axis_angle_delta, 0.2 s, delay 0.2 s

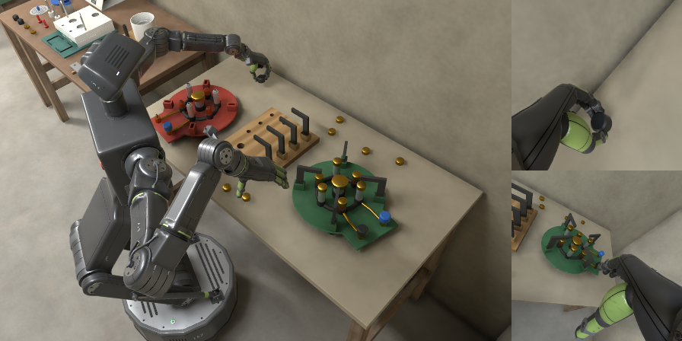R 298 -360 1154, 0 1 -100, 100 -1 0, 96, tips 15 -12 123, 21 106 124, 4 106 125, -13 107 122, -28 104 102. L 626 391 878, 1 0 -100, -100 -6 -1, 25, tips 14 -27 124, 25 -67 126, 7 -66 124, -10 -40 59, -21 -39 54. Base. Camera 36 -1053 2082, 22 61 -76, 91 -41 -6

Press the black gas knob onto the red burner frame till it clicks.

right position: 0.0 0.0 0.0; rotation: -0.54 -0.84 -0.07 0.1
left position: -0.1 -0.1 8.2; rotation: -0.21 0.91 -0.36 0.1; gripper: 1.0; thumb: 0.5 -3.7 -1.6; index: -0.4 2.0 -0.7; middle: -0.1 1.6 -0.7; ring: -0.1 -0.1 -0.2; little: 0.0 -0.1 -0.1
base: 0.0 0.0 0.0
